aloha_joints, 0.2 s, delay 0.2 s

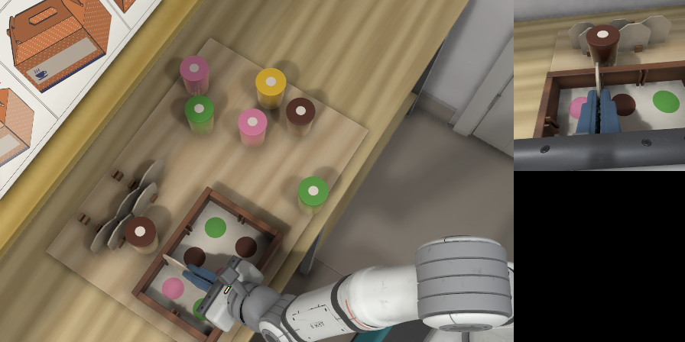R joints -37 27 130 -135 39 -19, 561 255 86, 84 8 -54, 9 -100 0, 3. Torso joints 422. Base. Camera 313 392 1334, 21 -27 -94, -79 -62 0
[-0.650, 0.468, 2.271, -2.354, 0.684, -0.333, 0.02, 0.422, 0.000, 0.000, 0.000]

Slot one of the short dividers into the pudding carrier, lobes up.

[-0.649, 0.509, 2.271, -2.389, 0.712, -0.289, 0.00, 0.421, 0.000, 0.000, 0.000]
